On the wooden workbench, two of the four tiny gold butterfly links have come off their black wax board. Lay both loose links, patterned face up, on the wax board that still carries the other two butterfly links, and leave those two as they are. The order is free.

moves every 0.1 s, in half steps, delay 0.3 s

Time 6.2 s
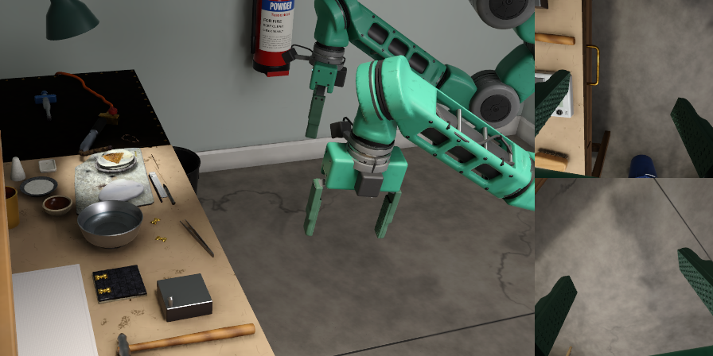C530 R538671594489599491510510599104e630650597 L544658479489599509598509517104e634638483

hold
B505500500
B517500500
B529500500
B533500500
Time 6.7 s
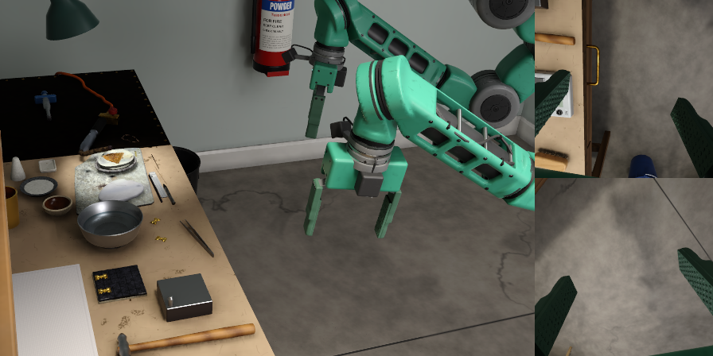C530 R538671594489599491510510599104e630650597 L544658479489599509598509517104e634638483

B524500500
hold
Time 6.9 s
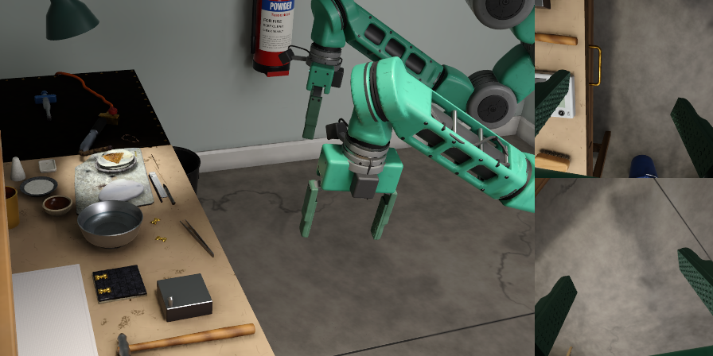C530 R536671593489599491510510599104e627650596 L542658478490599509598509517104e632638482

hold
hold
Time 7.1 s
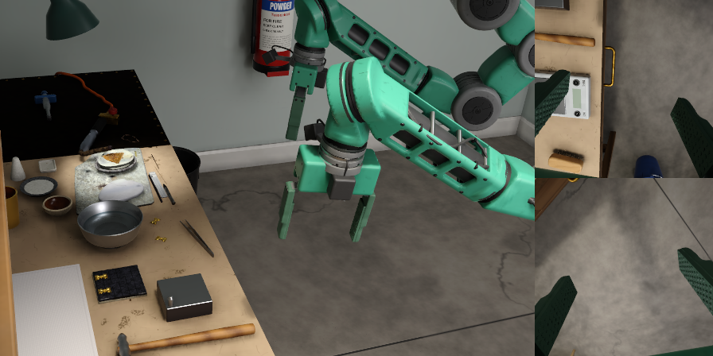C530 R526670590488599491510511599104e620650594 L532657474489599508598510517104e625638480

hold
hold
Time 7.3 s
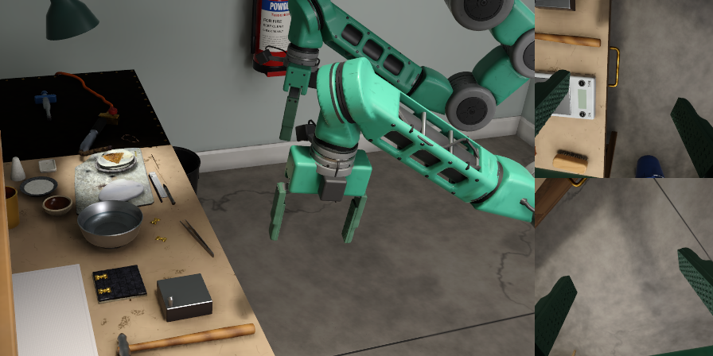C530 R524670589488599491510510599104e618650593 L531657474489599509598509517104e622637479

hold
hold
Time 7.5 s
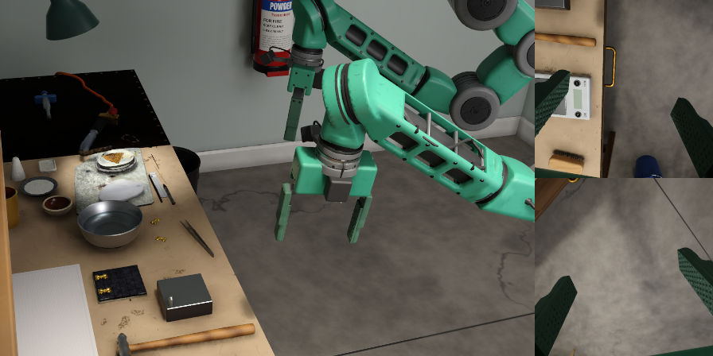C530 R527671590489599491510510599104e618650593 L532658474489599509598509517104e623638479

R479512489503504508460
R456524476506506516460
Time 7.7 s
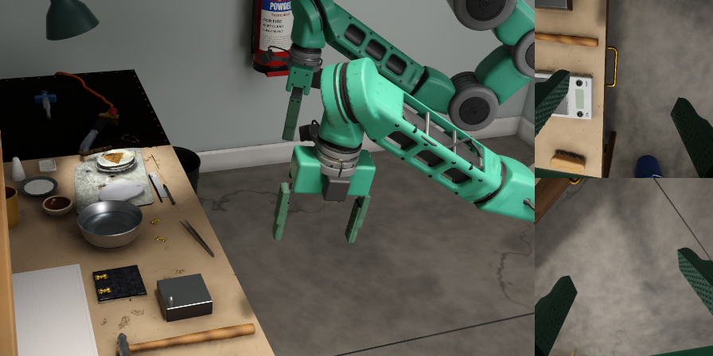C530 R526671590489599491510510599104e618650593 L532658474489599509598509517104e623638479

R435536465508508521460
R422542459510512526500
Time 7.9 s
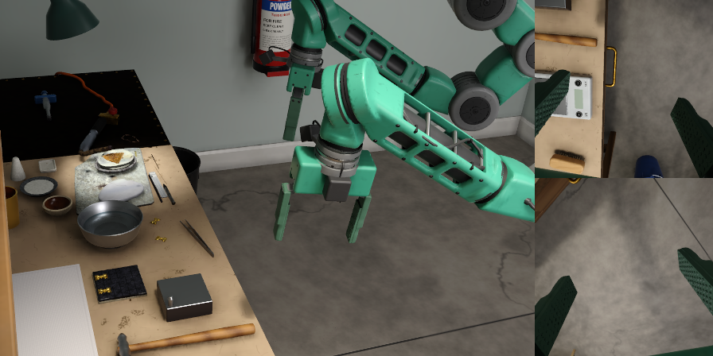C530 R526671590489599491510510599104e618650593 L532658474489599509598509517104e623638479

R411548454510514531500
R406548450512514533460
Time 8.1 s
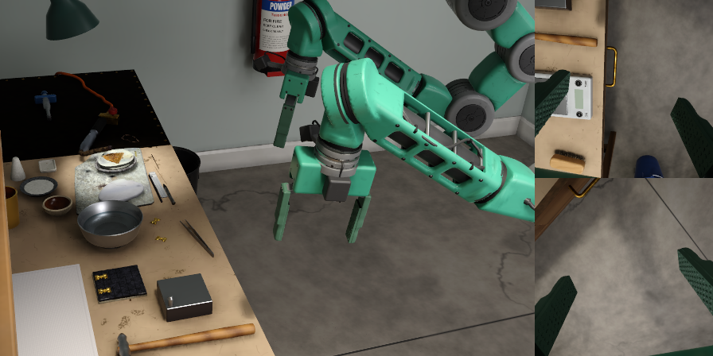C530 R522673587483598493512509599104e617654593 L532658474489599509598509517104e623638479

R407548448512514533460
R407548448513514534460
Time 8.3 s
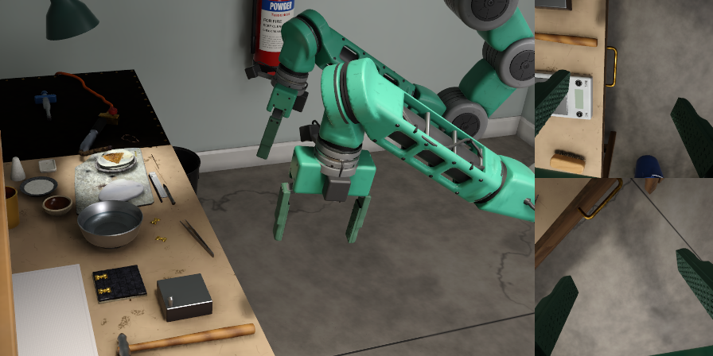C530 R511679582472596500516505598097e614659594 L532658474489599508598509517104e623638479

R406550450513514536460
R406548450513514536468
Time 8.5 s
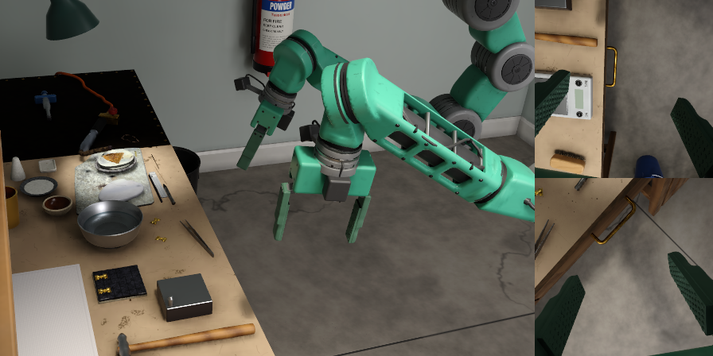C530 R502684577462592505521503598080e611663593 L532658474489599508598509517104e623638479

R409548449512514533500
R411544450512512533500
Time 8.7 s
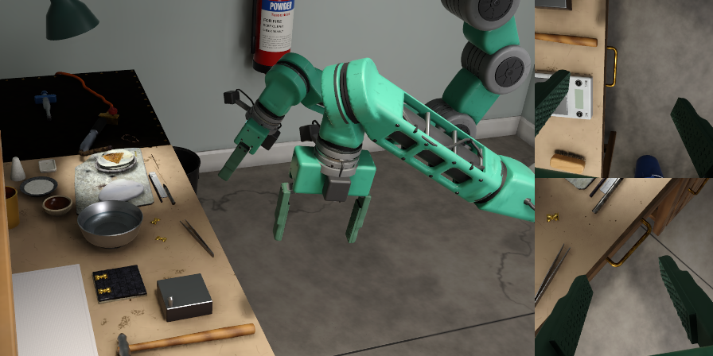C530 R494688573454588510525501597066e608665592 L532658474489599508598509517104e623638479

R423538457511510529500
R440530467509508524500
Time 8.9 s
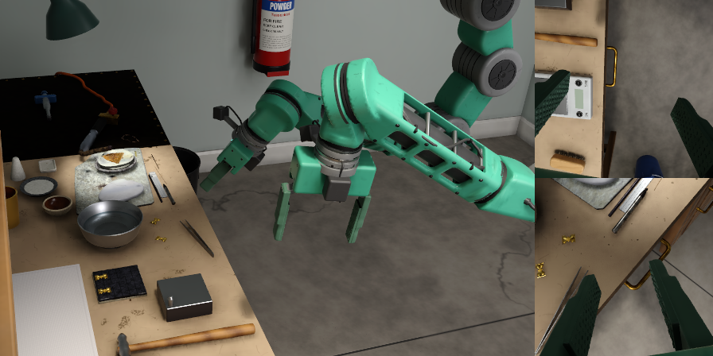C530 R482695566443580519531500595044e604667591 L532658474489599508598509517104e623638479

R456524476507506518500
R468518484505504513500
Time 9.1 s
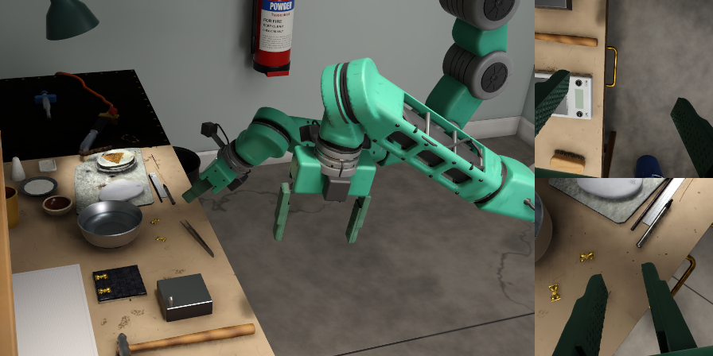C530 R473699561435572525535500594034e599667588 L532658474489599508598509517104e623638479

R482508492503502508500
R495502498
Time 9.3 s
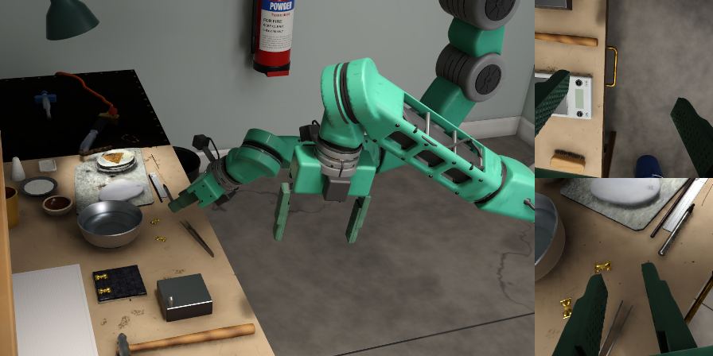C530 R467702558431566529538500592034e595667585 L532658474489599508598509517104e623638479

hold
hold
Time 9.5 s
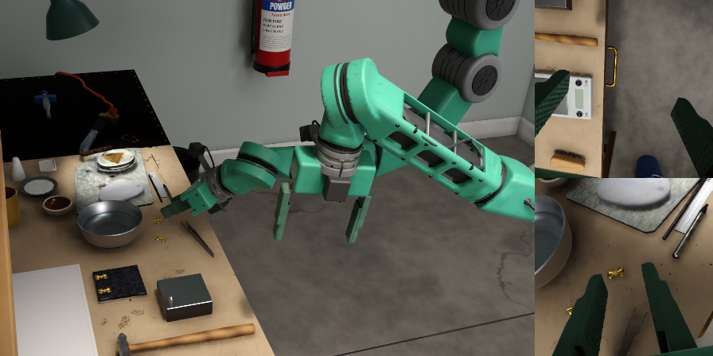C530 R464704556429563531539500592034e592667583 L532658474489599508598509517104e623638479

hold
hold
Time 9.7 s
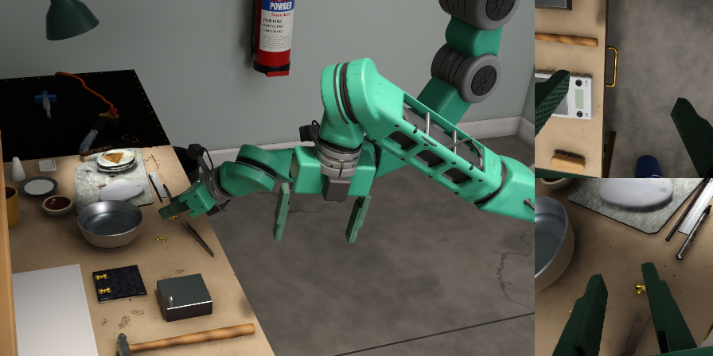C530 R464704556428562531540500592034e592667582 L532658474489599508598509517104e623638479

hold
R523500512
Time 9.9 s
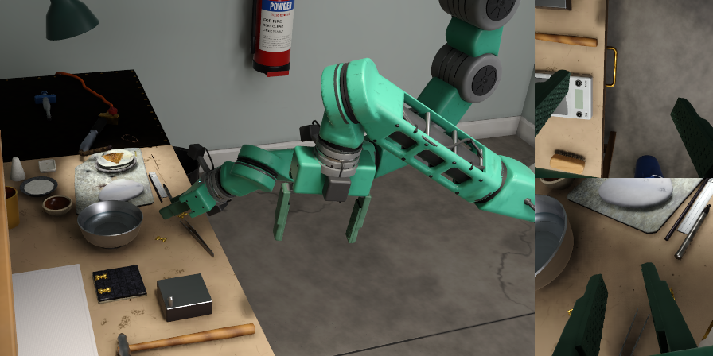C530 R464704556428562531539500592034e592667583 L532658474489599509598509517104e623638479

R544500524
R559504530
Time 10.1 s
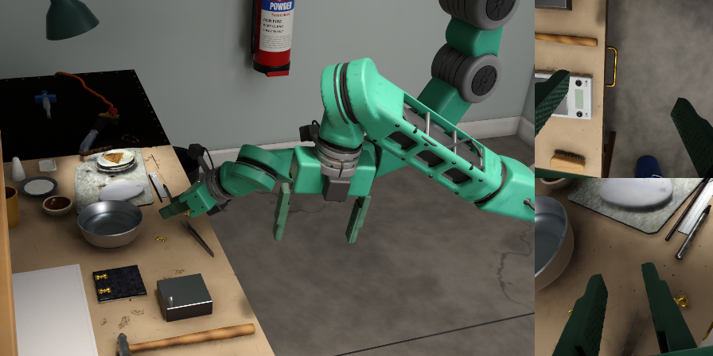C530 R464704556428562531539500592034e592667583 L532658474489599509598509517104e623638479

R559502530
R548498525
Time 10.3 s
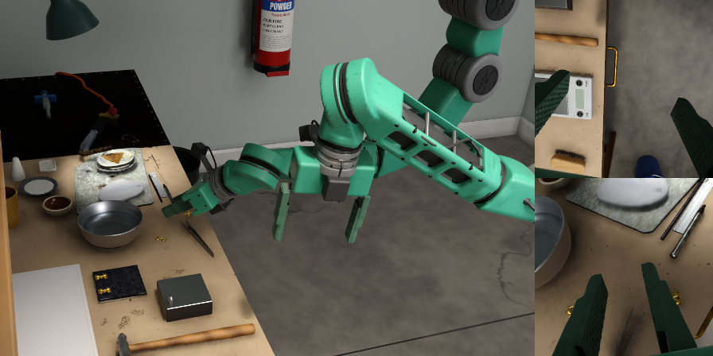C530 R466704558428562531539500592034e594668583 L532658474489599509598509517104e623638479

R537498521
R521500511
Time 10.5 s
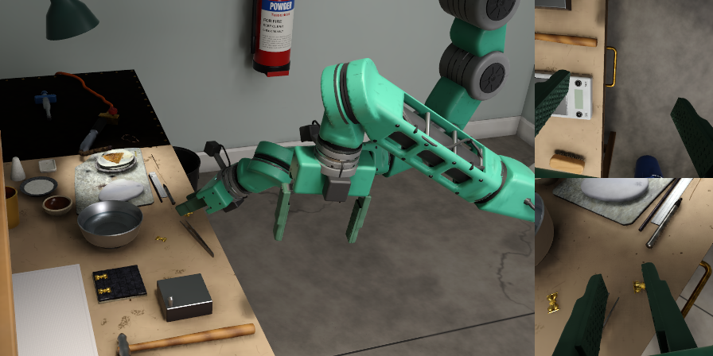C530 R473704561428562531539500592034e599669587 L532658474489599509598509517104e623638479

R507502505
hold
